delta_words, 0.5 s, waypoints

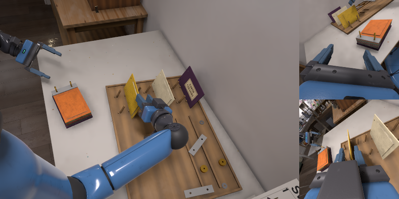R 51 633 453, -38 40 84, 91 34 25, 32. L -324 677 624, 91 37 -18, -36 49 -79, 94. Base. Camera 758, 9 81 58, 99 -11 0

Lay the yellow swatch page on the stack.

R left 26 down 48 away 20 tipaway 0 close 8 L right 0 B500500500
